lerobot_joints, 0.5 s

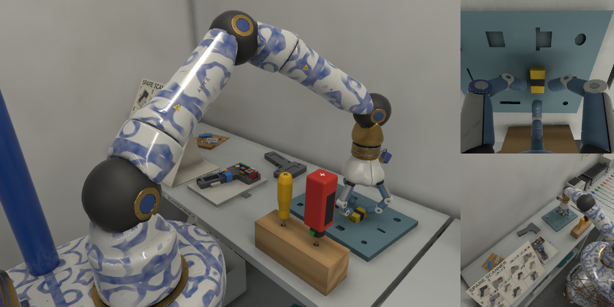R joints -16 51 -43 90 41 56 84, 566 -105 839, 0 1 -100, -57 -82 -1, 38, tips 0 -27 133, 23 14 132, -24 13 132. Torso joints 497. Base. Camera -70 -424 1303, 57 71 -42, 77 -64 -5
{"j1.pos": -16.4, "j2.pos": 50.9, "j3.pos": -43.5, "j4.pos": 90.0, "j5.pos": 41.1, "j6.pos": 56.1, "j7.pos": 84.4, "grip.pos": 27, "thumb_x.pos": 0.0, "thumb_y.pos": -27.0, "thumb_z.pos": 132.7, "index_x.pos": 23.0, "index_y.pos": 13.7, "index_z.pos": 132.4, "middle_x.pos": -23.8, "middle_y.pos": 13.1, "middle_z.pos": 132.3, "t1.pos": 497.4, "forward.pos": 0.0, "left.pos": 0.0, "turn_left.pos": 0.0}

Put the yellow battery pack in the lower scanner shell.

{"j1.pos": -15.9, "j2.pos": 51.9, "j3.pos": -42.7, "j4.pos": 90.2, "j5.pos": 41.8, "j6.pos": 54.9, "j7.pos": 83.9, "grip.pos": 26, "thumb_x.pos": 0.0, "thumb_y.pos": -27.4, "thumb_z.pos": 133.4, "index_x.pos": 23.3, "index_y.pos": 13.0, "index_z.pos": 132.3, "middle_x.pos": -23.8, "middle_y.pos": 13.2, "middle_z.pos": 132.2, "t1.pos": 497.4, "forward.pos": 0.0, "left.pos": 0.0, "turn_left.pos": 0.0}
